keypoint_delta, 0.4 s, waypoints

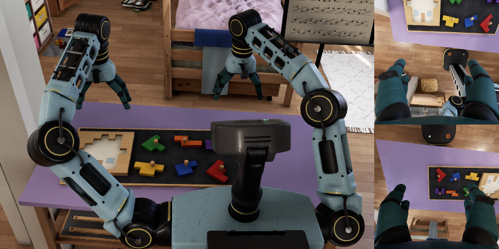R 161 687 987, 0 100 0, -100 0 -2, 112, tips 19 -66 131, 19 66 131, -19 66 131, -19 -66 131. L -223 662 900, 0 100 0, 100 0 2, 112, tips 19 66 131, 19 -66 131, -19 -66 131, -19 66 131. Base. Camera 1860, 1 64 77, 100 -1 0

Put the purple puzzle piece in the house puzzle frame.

R501499500 L500499500 B576507420
